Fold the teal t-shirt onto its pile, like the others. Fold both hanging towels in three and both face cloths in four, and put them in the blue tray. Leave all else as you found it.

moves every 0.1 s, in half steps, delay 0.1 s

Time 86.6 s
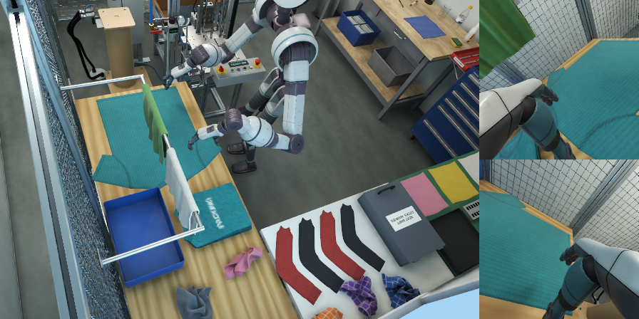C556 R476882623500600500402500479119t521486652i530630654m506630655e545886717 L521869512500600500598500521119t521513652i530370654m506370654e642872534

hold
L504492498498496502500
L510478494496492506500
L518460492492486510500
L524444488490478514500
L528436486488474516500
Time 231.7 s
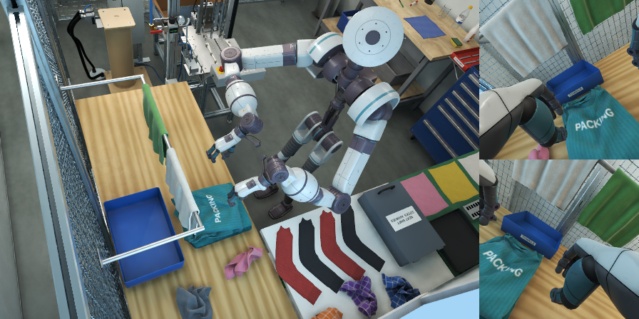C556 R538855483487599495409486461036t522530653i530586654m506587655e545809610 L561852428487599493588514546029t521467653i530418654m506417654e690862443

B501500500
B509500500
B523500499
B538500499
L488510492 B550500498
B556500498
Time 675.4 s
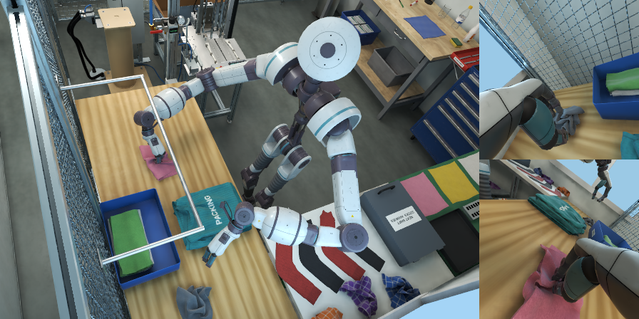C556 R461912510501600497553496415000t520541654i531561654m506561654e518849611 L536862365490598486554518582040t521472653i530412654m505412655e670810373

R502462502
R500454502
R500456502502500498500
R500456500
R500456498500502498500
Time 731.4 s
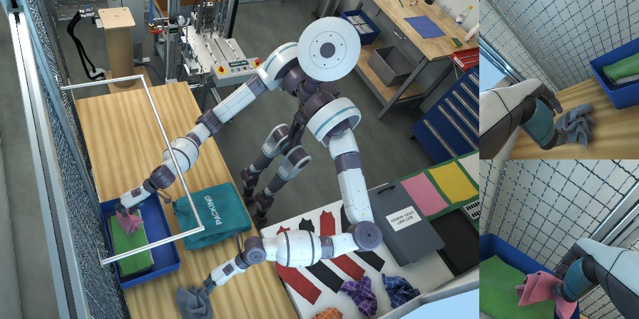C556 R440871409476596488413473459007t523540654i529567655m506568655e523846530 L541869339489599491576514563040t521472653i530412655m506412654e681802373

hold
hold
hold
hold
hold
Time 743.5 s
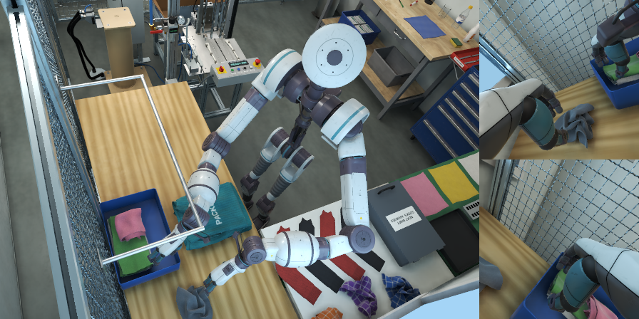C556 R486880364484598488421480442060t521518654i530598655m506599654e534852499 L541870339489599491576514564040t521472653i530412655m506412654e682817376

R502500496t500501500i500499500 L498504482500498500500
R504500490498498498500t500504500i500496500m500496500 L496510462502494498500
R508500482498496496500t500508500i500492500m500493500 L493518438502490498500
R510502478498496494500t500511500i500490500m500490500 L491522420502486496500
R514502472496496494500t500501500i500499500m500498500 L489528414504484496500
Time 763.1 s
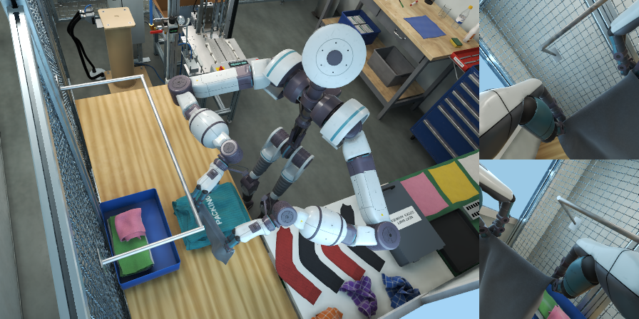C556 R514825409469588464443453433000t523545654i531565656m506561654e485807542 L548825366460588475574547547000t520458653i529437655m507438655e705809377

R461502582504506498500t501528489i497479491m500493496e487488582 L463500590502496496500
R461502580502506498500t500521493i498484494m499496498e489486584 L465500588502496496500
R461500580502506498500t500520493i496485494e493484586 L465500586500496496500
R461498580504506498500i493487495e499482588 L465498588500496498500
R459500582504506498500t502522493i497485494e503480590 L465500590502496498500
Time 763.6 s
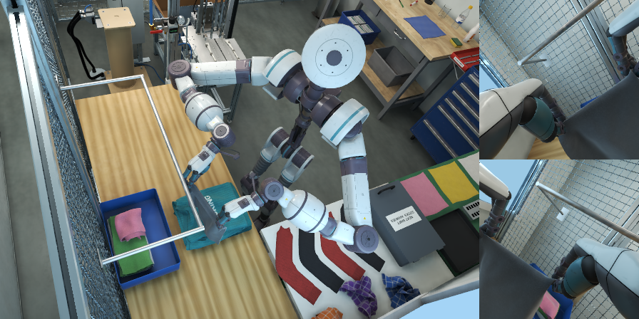C556 R503825430469589467438455436000t521545654i531565656m505562654e482804565 L539825389463589475574545551000t520458653i529437655m507438655e686818376

R459500584504508498500e505478594 L465500588502496496500
R461500582504506496500t502520493e509478590 L467502586500496494500
R467498566502506498500t502523492i498483493m501495497e509478576 L471498570500496496500
R477502548t503526490i498481492m501493496 L479500550
R490500524t503525491i499481493m501494497 L490500524500498498500
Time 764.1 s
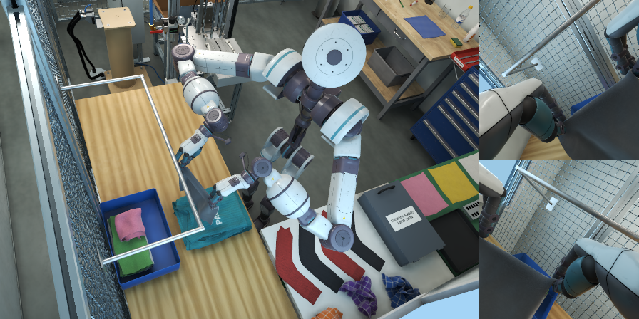C556 R494825451468590471434457438000t521546654i529565656m505562654e484798588 L531825410466591475573542554000t520458653i529437655m507438655e663825379

Rt503526491i500480492
R500500498t503525491i500481492
Rt502522493i499484494m501495498
Rt503521493
Rt502524491i498482493m501494497
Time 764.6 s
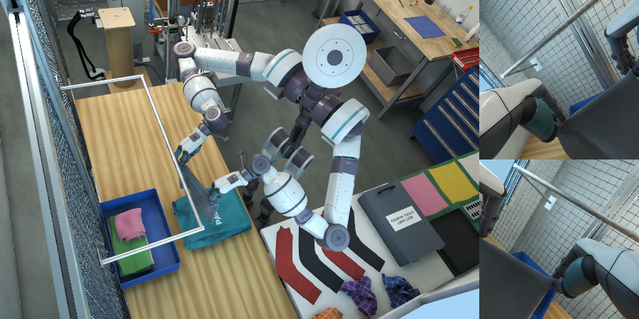C556 R493825452468591472434457438000t522545654i531565656m506562654e484797592 L530825412467591475573542554000t520458653i529437655m507438655e659826380

Rt501520493i497485494m500495497
Re502510498
Re506528498
Re510544496
Rt503521493i499484494m501495498e512548496
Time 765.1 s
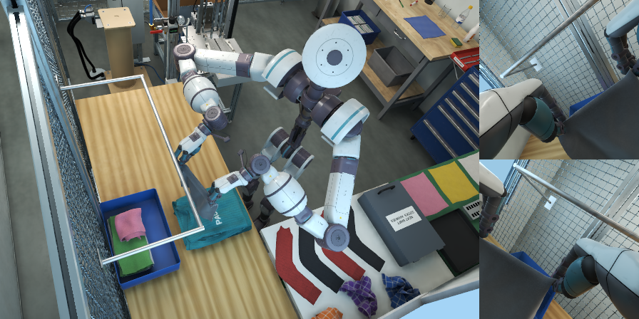C556 R493825452468591472434458438000t521545654i529565656m505562654e485800592 L530825412467591475573542554000t520458653i529437655m507438655e659826380

R500500500e512550494
R500500500500500500500t502520493e514552494
R500500500e516554492
Re518554490
Ri500485495e520556490
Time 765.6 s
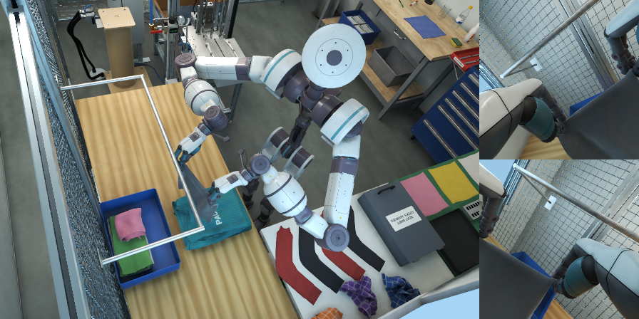C556 R493825452469591472434458438000t520545654i529565656m505562654e488813591 L530825412467591475573542554000t520458653i529437655m507438655e659826380

Rt503520494e522558488
Rm501496498e524558486
Re526560482
Re528560480
Re532562478
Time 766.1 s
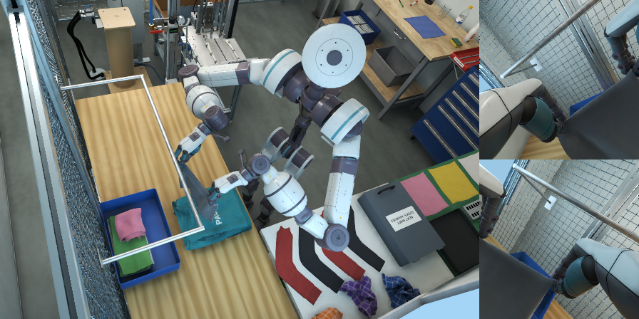C556 R493825452469591472434458438000t521544655i530564655m506562654e494828588 L530825412467591475573542554000t520458653i529437655m507438655e659826380

R500500498t502521493e530556478
Re520534486
hold
R500498500
hold
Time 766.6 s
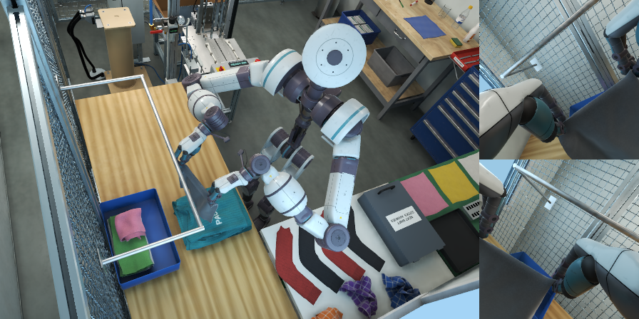C556 R493825452469591472434458438000t521544655i530564655m506562654e500839584 L530825412467591475573542554000t520458653i529437655m507438655e659826380

hold
hold
hold
B500498495
B498493482
Rt502523492i499485494m500495497 B496487465
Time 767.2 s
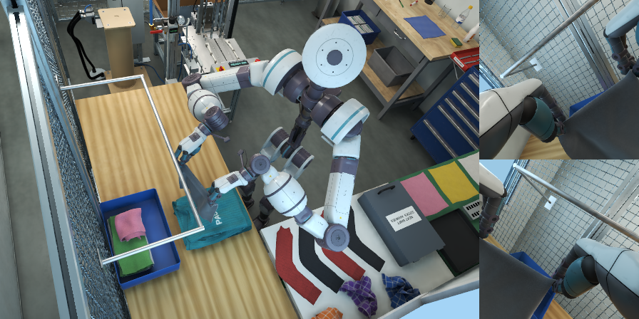C556 R492825453468591472433458438000t521544655i530564655m506562654e500839584 L529825413467591475573542554000t520458653i529437655m507438655e658826380

B495481449
Rt503526491i499483493m501494497 B494476438
Rt504529489i499481492m501493496 B493473433
Rt503523493i499486495m501496498 B493473433
Rt503521493i499487495 B493476437
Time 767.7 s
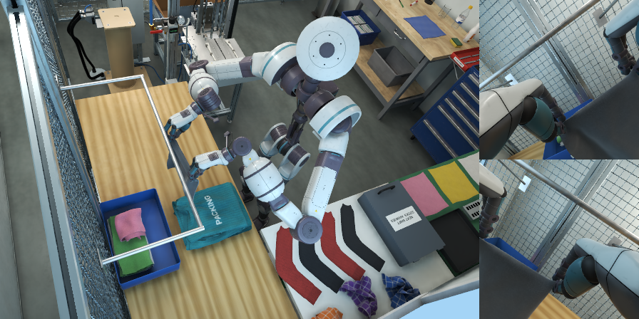C556 R476825490464591478423458452000t520544655i530563655m506562654e509839618 L505825444463591482582542540000t521458654i529437655m507438655e626826388

B494481447
B496486461
B498492479
hold
hold
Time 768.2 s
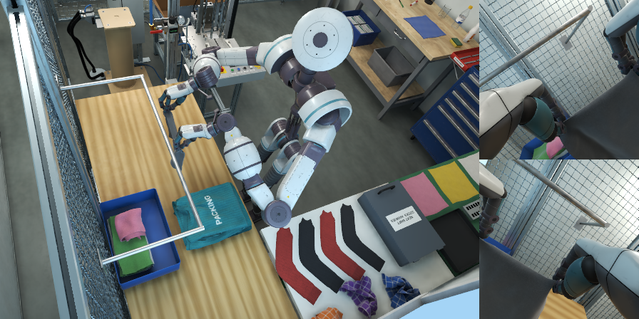C556 R469825528461591484416458466000t520543654i529563655m506562654e522839647 L489825477460591488587542525000t521458654i529437655m507438655e598826401

hold
hold
Rt503523493i500486495
Rt504527491i499484494m501494497
Rt503525491i499485494 L500500500
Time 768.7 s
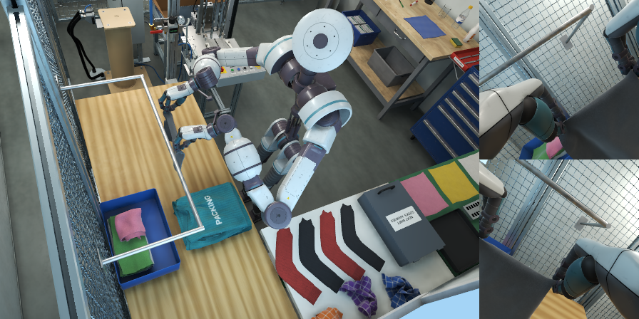C556 R469825526461591485416458466000t520544654i530563655m506562654e522839647 L489825476460591488587542525000t521458654i529437655m507438655e598826400

Rt503521493i499487495m500496498
hold
hold
hold
hold
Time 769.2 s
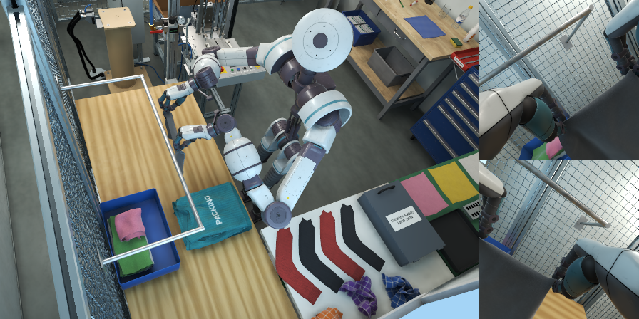C556 R469825526461591485416458466000t521544654i531564655m506562654e522839647 L489825476460591488587542525000t521458654i529437655m507438655e598826400

R500500500
hold
hold
L500500500
hold
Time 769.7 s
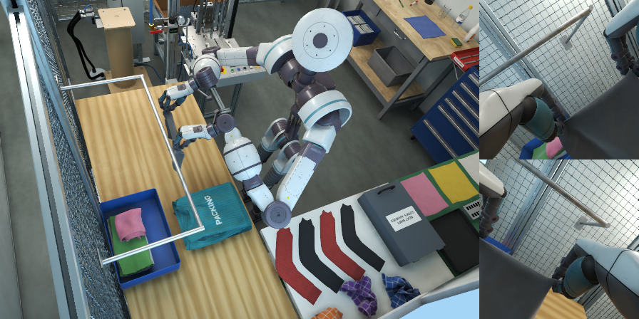C556 R469825526461591485416458466000t521544654i531564655m506562654e522839647 L489825476460591488587542525000t521458654i529437655m507438655e598826400

hold
hold
hold
hold
hold
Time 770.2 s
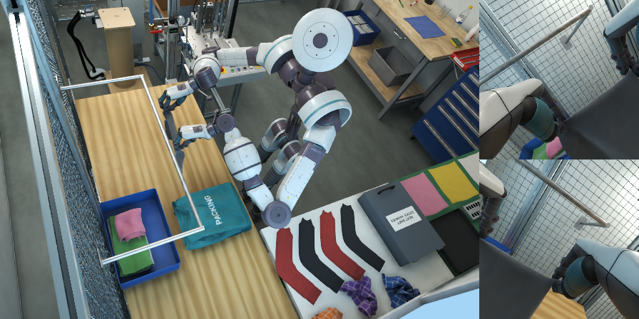C556 R469825526461591485416458466000t521544654i531564655m506562654e522839647 L489825476460591488587542525000t521458654i529437655m507438655e598826400

hold
hold
hold
hold
hold
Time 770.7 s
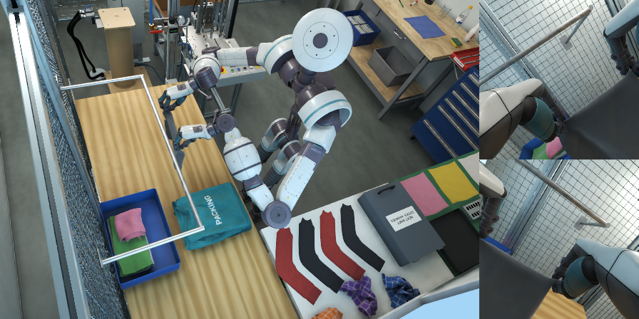C556 R469825526461591485416458466000t521544654i531564655m506562654e522839647 L489825476460591488587542525000t521458654i529437655m507438655e598826400

hold
hold
hold
hold
hold
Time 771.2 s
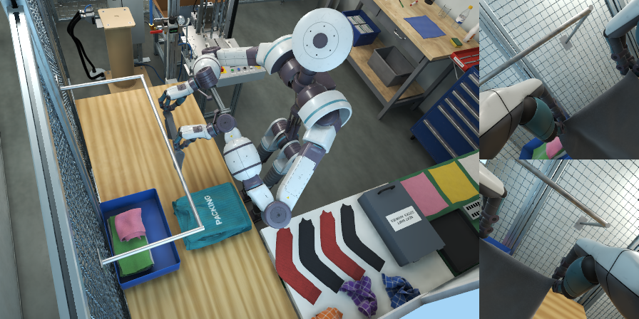C556 R469825526461591485416458466000t521544654i531564655m506562654e522839647 L489825476460591488587542525000t521458654i529437655m507438655e598826400

hold
hold
hold
hold
hold
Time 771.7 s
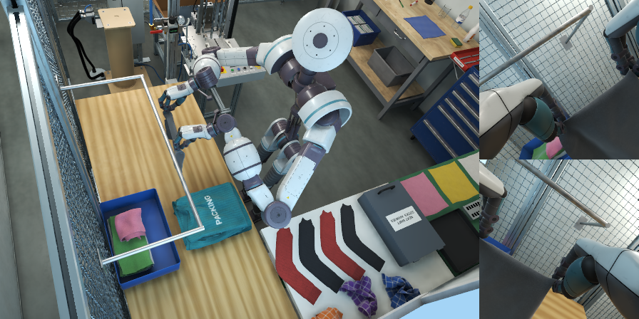C556 R469825526461591485416458466000t521544654i531564655m506562654e522839647 L489825476460591488587542525000t521458654i529437655m507438655e598826400

hold
hold
hold
hold
hold
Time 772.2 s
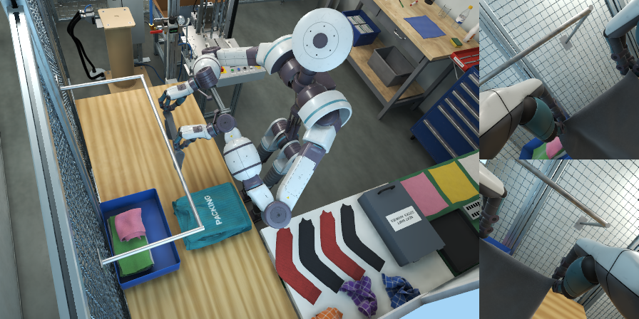C556 R469825526461591485416458466000t521544654i531564655m506562654e522839647 L489825476460591488587542525000t521458654i529437655m507438655e598826400

hold
hold
hold
R492504502 L492506500
R480510502 L480512502500500498500
R468518504500502498500t502522492i498485494m501495497 L468518504
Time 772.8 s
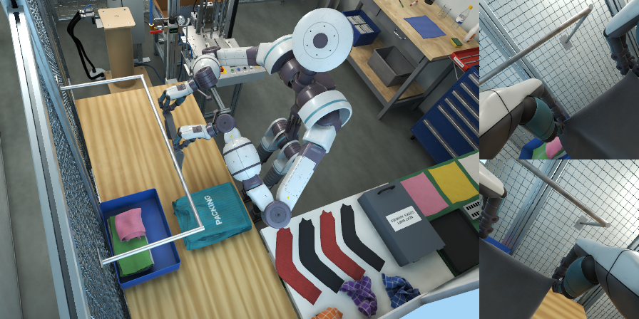C556 R468825526461591485416458466000t521544654i531564655m506562654e522839647 L488826476460591488587542525000t521458654i529437655m507438655e598826400

R460524504 L460522506
R458526503500502498500t502521494i498486495m501495498 L458526503500500498500
R458526503502502498500t503524492i498484494 L458526503
R458524503t503527491i498482493m500493497 L458524503
R460526504500502498500t504530489i498480492m500492496 L458526503500502500500e484504512
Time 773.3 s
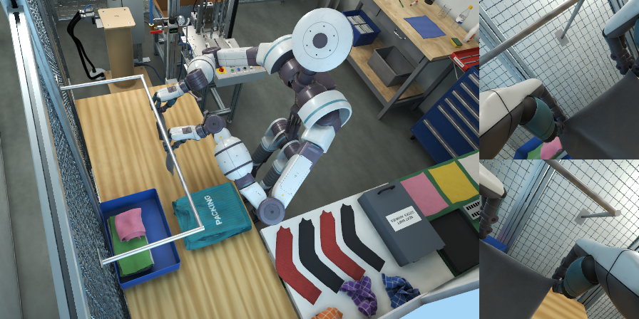C556 R457832527462592487415460467000t521544654i530564655m506562654e523840647 L478832477462592488588540525000t521458654i529437655m507438655e593829405

R458526503t504534486i498478490m501491495 L458528503502502498500e484502512
R458526501500502498500t505537484i497476489 L458526501e484504514
R460528502500502498500t504534487i497479491 L458528501e484508516
R460528502500502498500t504536485i497476489m500491495 L458530501500500498500
R460528500500502498500t505538484i497475489m500490495 L460530500
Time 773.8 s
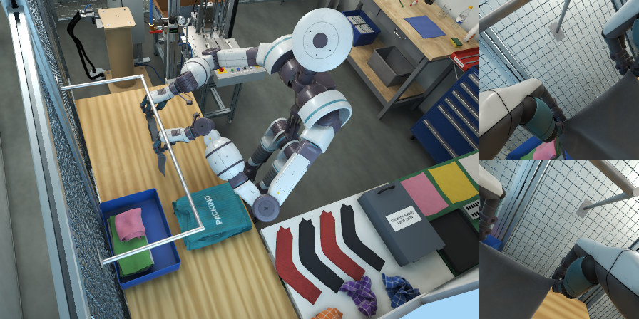C556 R446839528464593488413462468000t521545654i530563655m507561654e523841646 L466839478464593489589538525000t521458654i529437655m507438655e588830409

R458528499 L460526500
R460530498500500498500t505538484e496498494 L460530500500502500500
R460528498 L460530498502500498500
R460526498500500500500 L460528498502500498500
R462532498500500498500 L462532498
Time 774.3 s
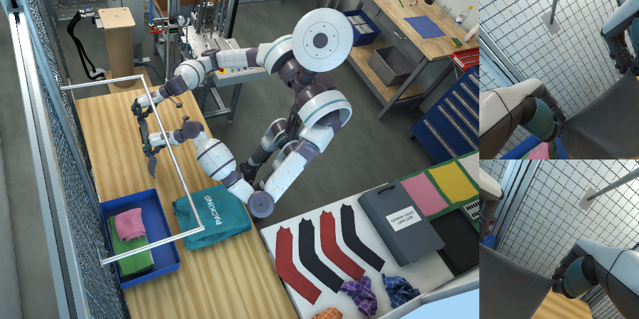C556 R435847527466593488412464468000t521544654i531563655m505561654e522841644 L455847478466593490590536526000t521458654i529437655m507438655e583832414

R466536502502500498500 L468538498500500498500
R476538502 L478540502e494508510
R498542506500500500500 L498540504
R520540508t504536485i497478490m501492495 L520538508
R534532510t503529489i498482492m501494496 L534534510
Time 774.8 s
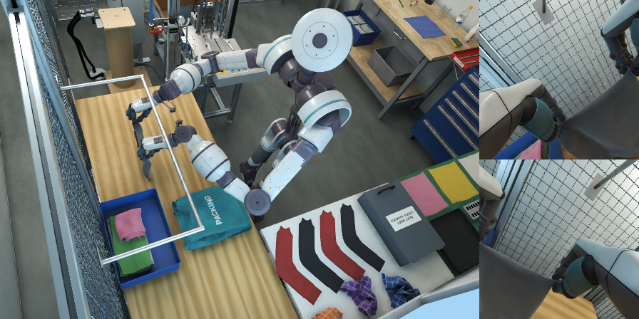C556 R430857528468594489412466468000t521544654i531563655m505561654e522843642 L450857478468594490590534526000t521458654i529437655m507438655e581834418

R540528510500500500500t502522493i498487495m501496498 L540528510
R540526510t501520493 L542526511
R540528510i494488495 L540528512e528514490
R540530512 L540530512
R538530512500500498500e522502526 L538530512500500498500
